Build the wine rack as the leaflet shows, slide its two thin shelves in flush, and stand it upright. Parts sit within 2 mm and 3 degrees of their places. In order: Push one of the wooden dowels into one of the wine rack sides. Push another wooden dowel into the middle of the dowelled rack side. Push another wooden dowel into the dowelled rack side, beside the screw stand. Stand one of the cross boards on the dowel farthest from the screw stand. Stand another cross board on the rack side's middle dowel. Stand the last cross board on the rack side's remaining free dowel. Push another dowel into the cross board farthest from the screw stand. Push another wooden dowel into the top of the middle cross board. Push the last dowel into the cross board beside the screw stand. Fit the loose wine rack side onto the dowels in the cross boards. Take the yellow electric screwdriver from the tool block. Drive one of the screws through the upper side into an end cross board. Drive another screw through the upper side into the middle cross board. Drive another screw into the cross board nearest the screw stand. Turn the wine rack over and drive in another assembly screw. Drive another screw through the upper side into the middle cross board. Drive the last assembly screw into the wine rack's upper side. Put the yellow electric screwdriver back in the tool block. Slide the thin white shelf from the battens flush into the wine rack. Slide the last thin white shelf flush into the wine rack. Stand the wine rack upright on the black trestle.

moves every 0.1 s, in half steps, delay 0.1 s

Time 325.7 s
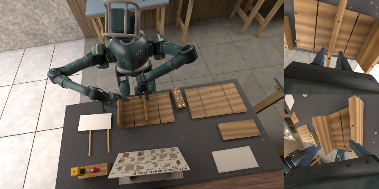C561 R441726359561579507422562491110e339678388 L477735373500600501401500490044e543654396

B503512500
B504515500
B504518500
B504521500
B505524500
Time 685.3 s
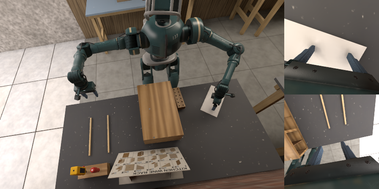C561 R395700360500600500401500487059e383668431 L614774377509600496460500409105e640700442

L499518581502464506500
L500518582501464504500
L500518585501464502500
L500518579500464500500
L500518572500466500500
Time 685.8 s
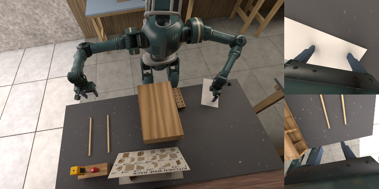C561 R395700360500600500401500487059e383668431 L614774396506600500490500400106e645694456

L501518565500468500500
L499512554500474500500
L500502543500482500500
L501478526
L501450510500496500500
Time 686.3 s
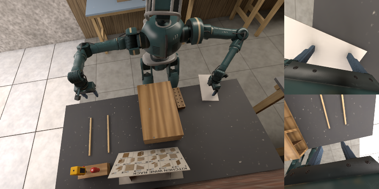C561 R395700360500600500401500487059e383668431 L614774408505600501511500401105e647687465

L500440500
L500452500
L500474500
hold
hold
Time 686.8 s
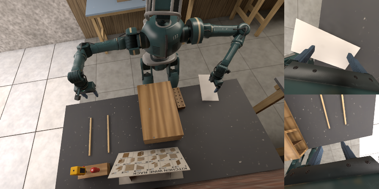C561 R395700360500600500401500487059e383668431 L614763410505600501513500401106e648681468

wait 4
L499502498
hold
hold
hold
L495498507507510508500
L490494516515520517500
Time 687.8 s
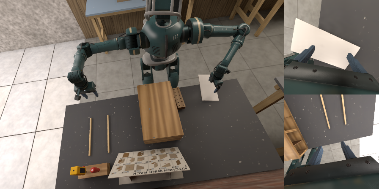C561 R395700360500600500401500487059e383668431 L614763409505600501513500401106e648681468

L486490526520528525500
L481488533523534533497
L478488535523536541500
L478488535521534545500
L481488536517530549500
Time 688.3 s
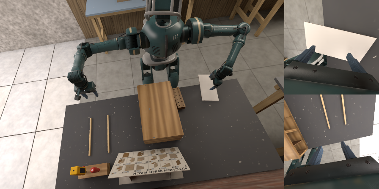C561 R395700360500600500401500487059e383668431 L610761416484597519486517402103e648680469

L482488534513526555497
L485488534509522556500
L488488535505518557497
L489488533500512558500
L491488532497506561496
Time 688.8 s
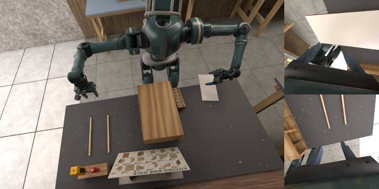C561 R395700360500600500401500487059e383668431 L606758425448577536457513411097e648680470

L492488531492502560500
L495488528488496559496
L498490525482490556500
L503492524478484554495
L504492523474478549500
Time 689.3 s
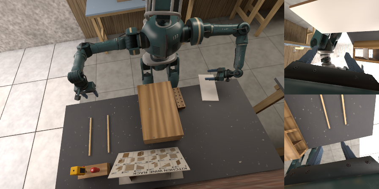C561 R395700360500600500401500487059e383668431 L604755433415544531458483411089e648680471

L507494520470474545495
L509496519468468539500
L510496518465464533495
L512496516463460527500
L515498517462458520496
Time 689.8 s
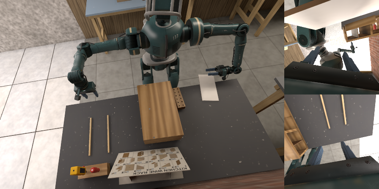C561 R395700360500600500401500487059e383668431 L606753439401512500494449414074e648681473

L515500517462456515500
L516500515463454509496
L516500515464452502500
L516502515468450496495
L517502517469448492500
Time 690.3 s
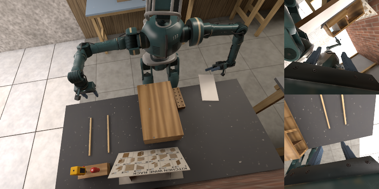C561 R395700360500600500401500487059e383668431 L609753443407495464528427437066e647683475

L519502515471448488496
L519502515474448483500
L519504515477448477497
L519504515482448473500
L520504514486448472496
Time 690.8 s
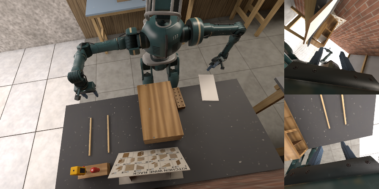C561 R395700360500600500401500487059e383668431 L615753447434490425538410478054e647685477

L520506517491448471500
L521506518492448470497e497514503
L521506518495450467500
L522506516499452466500
L517506517503460470500
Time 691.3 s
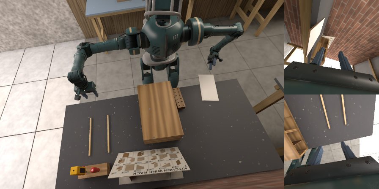C561 R395700360500600500401500487059e383668431 L620754451472495404517401500047e646687479

L512506511503470479500
L506524500501484489500
L501542492502494496497
L501536492
hold
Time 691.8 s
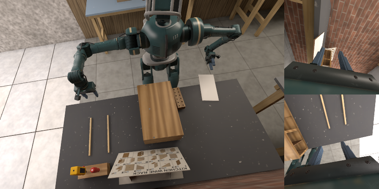C561 R395700360500600500401500487059e383668431 L623760453494500400500400500044e645693480

hold
hold
hold
L498522494
L494546487
